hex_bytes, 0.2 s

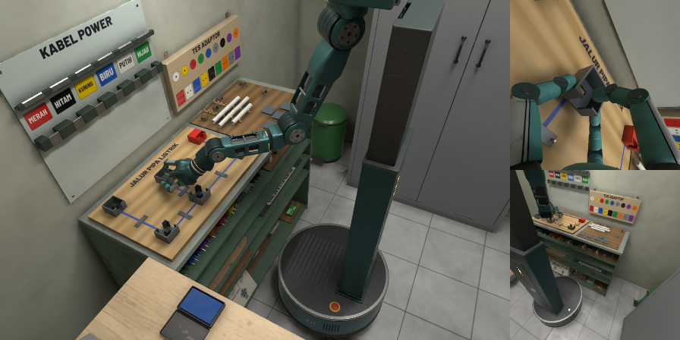R -369 887 945, -78 43 45, 23 -46 86, 38, tips 0 -38 152, 4 2 144, -34 19 152. Base. Camera 1823, -4 68 73, 100 6 0

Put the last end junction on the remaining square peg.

7C97F0817800800800D8C800800800800800800800800800800800800
